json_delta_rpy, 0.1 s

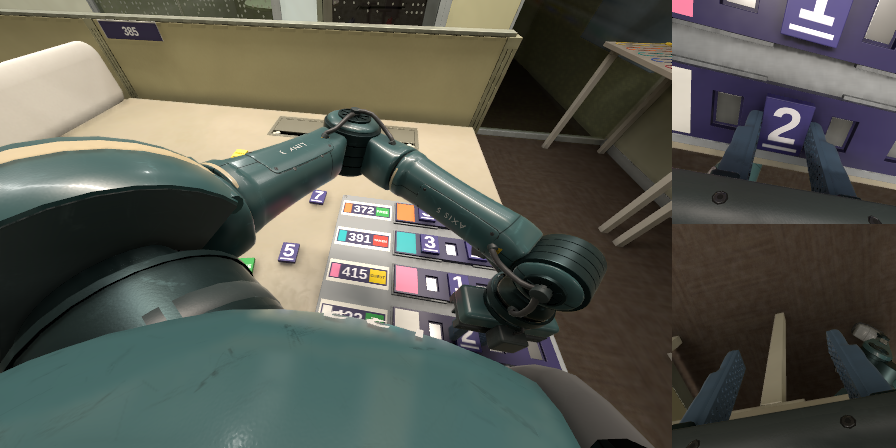R 549 -296 111, 1 -1 -100, -85 -53 0, 72. L 324 -33 32, -1 0 -100, 53 -85 0, 37. Base. Head 42 49. Camera 84 52 458, 48 44 -76, 67 -74 0

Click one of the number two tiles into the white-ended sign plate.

{"left": {"position": {"x": 0.5, "y": -2.1, "z": 8.0}, "rotation": {"roll": -0.4, "pitch": -0.3, "yaw": 0.0}, "grip": 0.00}}
